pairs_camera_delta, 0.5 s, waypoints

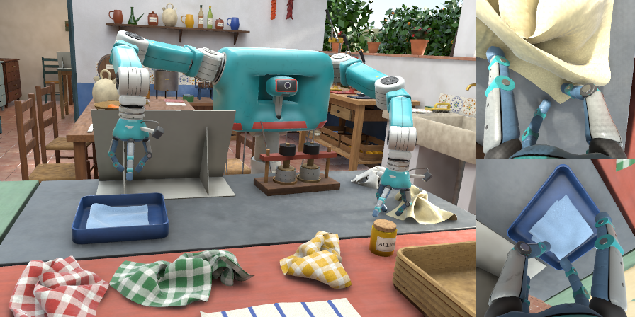R -272 22 1023, -10 96 26, -96 -3 -26, 26, tips 0 -20 123, 78 0 121, 0 19 123, -75 0 122. L 449 150 1191, -3 96 27, 68 22 -70, 26, tips 0 20 123, 90 0 114, 0 -20 123, -96 0 108. Base. Camera 452, 4 -96 -26

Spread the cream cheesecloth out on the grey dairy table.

R: position x=+0 y=+0 z=+0 grip=+1 thumb thumb_x=+0 thumb_y=+0 thumb_z=+1 index index_x=+0 index_y=+0 index_z=+0 middle middle_x=+0 middle_y=+0 middle_z=+0 ring ring_x=+0 ring_y=+0 ring_z=+0 | L: position x=+0 y=+1 z=+0 rotation rx=-0.1 ry=+0.0 rz=+0.0 grip=-12 thumb thumb_x=+0 thumb_y=-7 thumb_z=+0 index index_x=+6 index_y=+0 index_z=-5 middle middle_x=+0 middle_y=+6 middle_z=+0 ring ring_x=+0 ring_y=+0 ring_z=+0 | base forward=+0 left=+0 turn_left=+0.0
